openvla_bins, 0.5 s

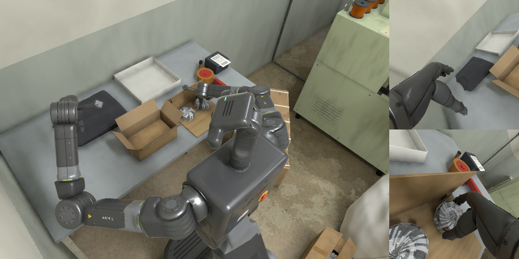R 48 -159 1685, -4 62 78, 26 -75 61, 85, tips 15 -2 125, 24 99 126, 6 97 125, -10 40 62, -21 39 56. L -439 -53 1095, -10 46 88, 36 84 -40, 96, tips 15 12 123, 21 -106 124, 4 -106 125, -13 -107 122, -28 -104 102. Base. Camera 2049, 5 -62 -78

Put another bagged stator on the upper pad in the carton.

130 113 108 128 128 128 186 128 129 128 128 128 128 128 128 128 128 128 126 127 128 126 128 128 128 128 128 128 255 128 128 128 128 128 128 128 128 128 128 128 128 128 128 128 128 128 128
